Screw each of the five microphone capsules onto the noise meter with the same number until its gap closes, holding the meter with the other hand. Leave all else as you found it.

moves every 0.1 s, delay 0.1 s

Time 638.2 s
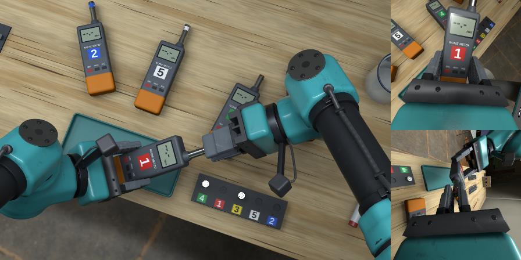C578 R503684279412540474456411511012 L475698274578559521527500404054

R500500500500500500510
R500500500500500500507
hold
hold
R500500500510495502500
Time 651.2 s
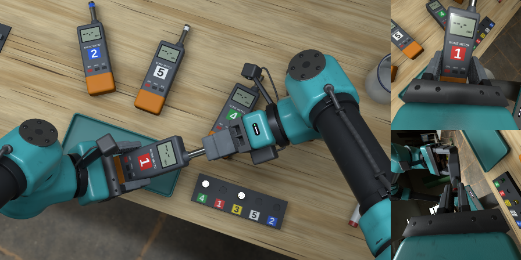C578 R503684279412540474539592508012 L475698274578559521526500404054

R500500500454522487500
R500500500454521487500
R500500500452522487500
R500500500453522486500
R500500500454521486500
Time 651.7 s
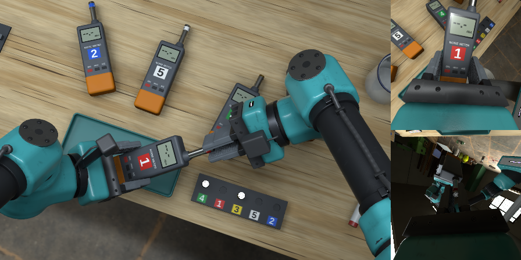C578 R503684279412539475543547423012 L475698274578559521526500404054

R500500500453521487500
R500501500452522487500
R500500500453522487500
R500500500453521487500
R500500500453521487500
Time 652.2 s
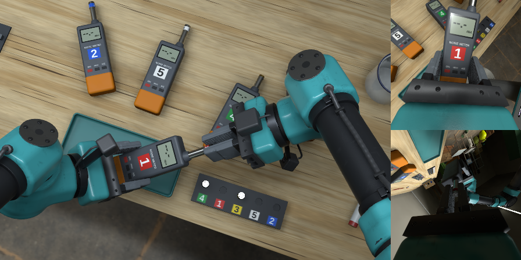C578 R503684279412540475508459409012 L475698274578559521526500404054

R500500500454521487500
R500500500454522486500
R500500500453522486500
R500500500454521487500
R500500500468515491500
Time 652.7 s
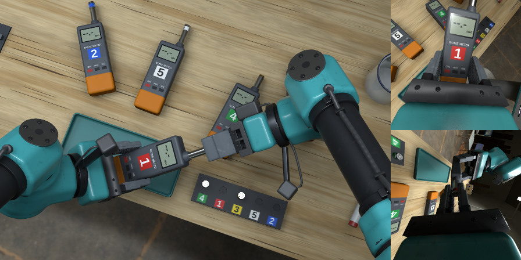C578 R503684279412540475468410469012 L475698274578559521526500403054

R500500500486506496500
hold
hold
R500500500500500500513
hold
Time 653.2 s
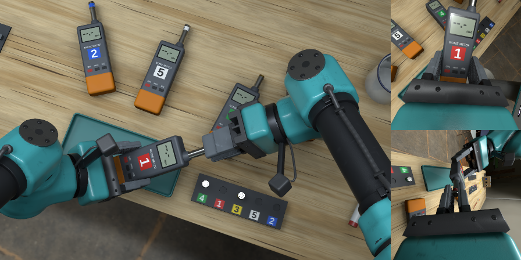C578 R503684279412540474456411511012 L475698274578559521526500404054

hold
hold
R501500500
R510496503501500500500
R522490506503499500500
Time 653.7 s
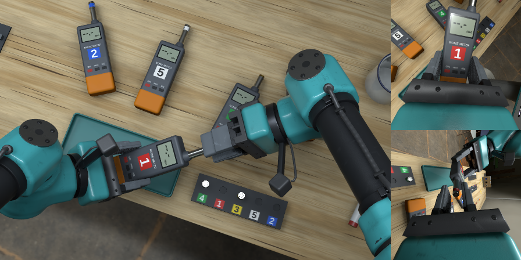C578 R503684279412540474456411511025 L475698274578559521526500404054

R525491504513495501500 L504502507498498504500
R520497499526490503500 L510506516495495511500
R514502494538485503500 L514508522494493515500
R509504491544481503500 L515508523495492515500
R507506491547478503500 L515507523495491515500
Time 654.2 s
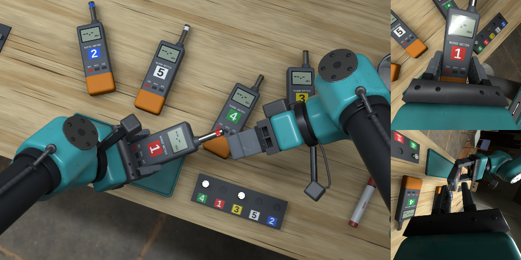C578 R514682279414547479463415463025 L479700281566572522534498406054

R508506491547476502500 L515507523495491515500
R508506490546475501500 L514506522496490513500
R508506490545474500500 L513506520497487509500
R508506490545473499500 L512504518498484505500
R508506490545471499500 L511504517499483503500
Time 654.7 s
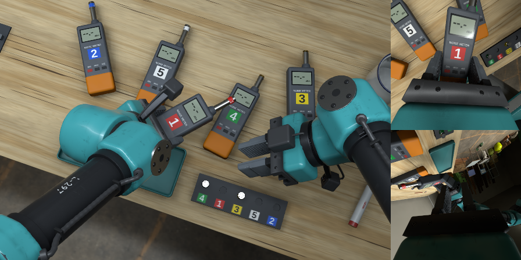C578 R518685274420559487499478403025 L486705292542587525552499415054

R507506491543470498500 L511504516500483502500
R508506491542470496500 L511504515500482501500
R508505491539470496500 L509504514500482500500
R508505491538469495500 L509504514500483499500
R507506491536469494500 L510503515501484499500
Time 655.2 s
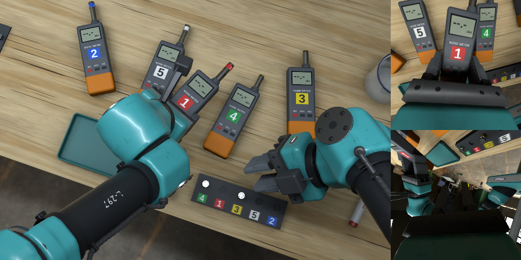C578 R522689269428569496551548429025 L491707301529589536577500436054

R508505490538466493500 L510503515501482499500
R508506491537465492500 L510504515501482499500
R508505490537463491500 L510505515502483498500
R508506490536462490500 L508511513502485499500
R508505490535461490500 L505520509502489499500
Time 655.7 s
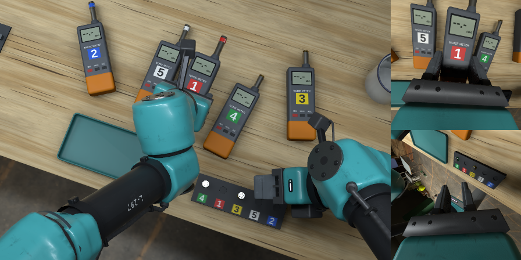C578 R527692264438579505578560516025 L496710309517587545593500464054

R508506491533461489500 L503528505501494499500
R509506491532460487500 L500531502
R508508491529462487500 L500526501
R507514492525465488500 L499518500
R505515494517476491500 L500508500
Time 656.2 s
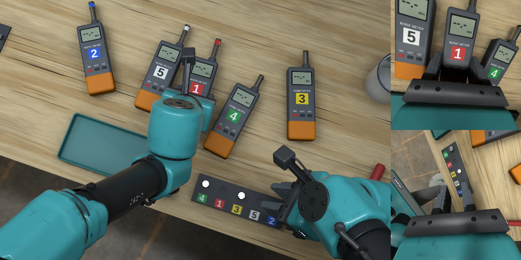C578 R531696259450585513545513589025 L497724311514587548596500472054

R502509497508489496500
hold
R500500500500500500500
L500501499
L500501499499500500512
hold
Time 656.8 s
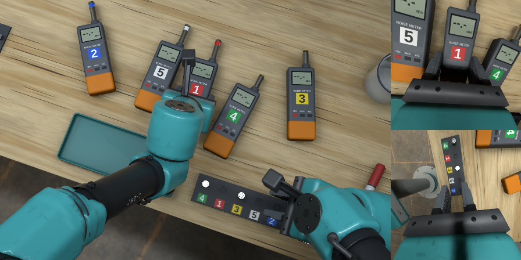C578 R532699258452586515530500595025 L497725311514586548596500471054

hold
hold
L499492495
L496473485
L500464476500502501500
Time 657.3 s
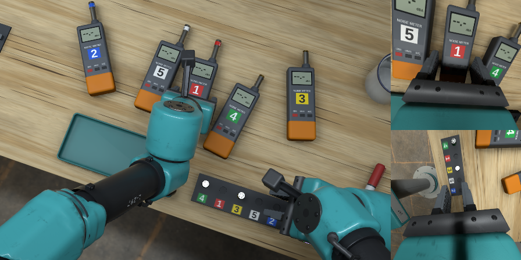C578 R532699258452586515531500595025 L497722309515587547596500471066

L513472471500506501500
L528486470499510500500
L538497470499513500500
L536502474499512500500
L520503486
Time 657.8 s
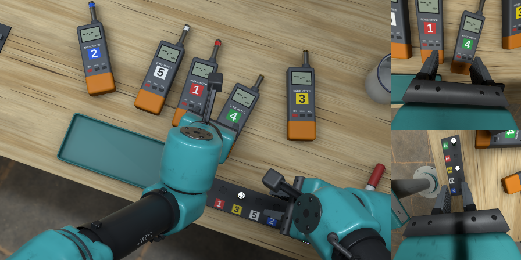C578 R532699258452586515531500595025 L509713294521587544590500457066

hold
hold
hold
L502511505
L505521511500501501500
L506526513
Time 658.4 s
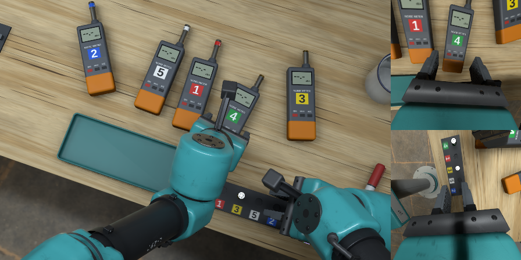C578 R532699258452586515531500595025 L512715293523587543589500454066

L506522511
L504516508
L503508505
L501504502
hold
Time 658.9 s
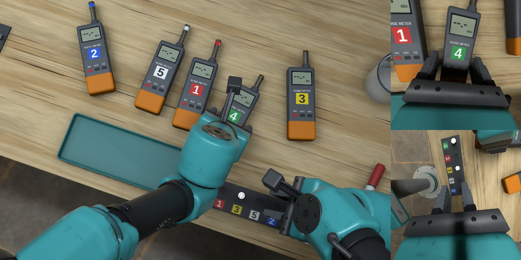C578 R532699258452587515531500595025 L515725298522588543588500453066

hold
L500500500500500500460
L500500500500500500460
L500500500500500500460
L500500500500500500460
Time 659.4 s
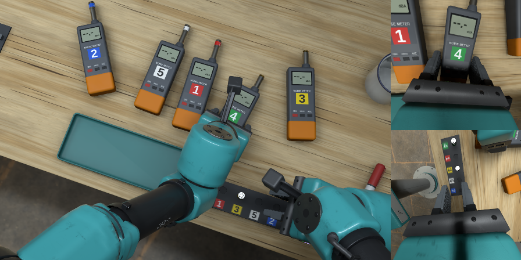C578 R532699258452586515531500595025 L515725298522588543588500453055

L500500500500500500490
L500500500500500500490
L500500500500500500490
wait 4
L500488500
L499474500
L495461499500502500500
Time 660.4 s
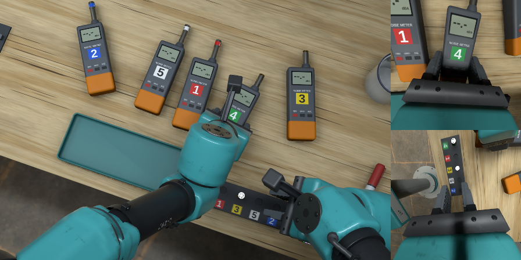C578 R532699258452586515531500595025 L515722298522588543588500453054

L490455496500504500500
L480459492500507500500
L472466489500510500500
L467471489500512500500
L466472488501512501500
